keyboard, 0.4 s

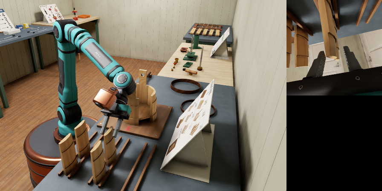R -123 545 747, -24 63 -74, 95 0 -31, 43. Base. Camera 1489, 1 45 89, 100 -2 0

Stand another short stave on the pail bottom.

> a1 f6 s4
